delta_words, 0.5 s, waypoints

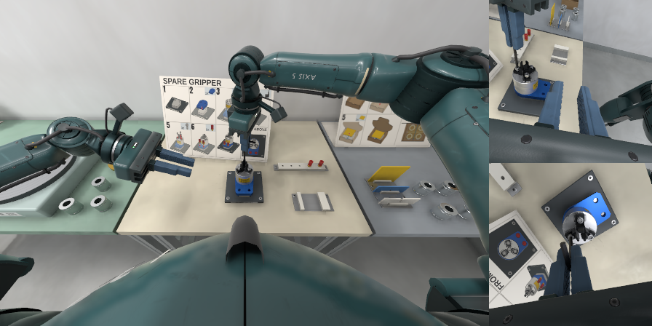R 3 321 356, -1 100 0, -36 0 -93, 4. L -130 283 243, 92 39 -2, -2 0 -100, 20. Base. Head 0 48. Camera 1345, 0 74 67, 100 0 0

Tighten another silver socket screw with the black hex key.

R left 3 near 3 cw 68 close 4 L right 0 E500500
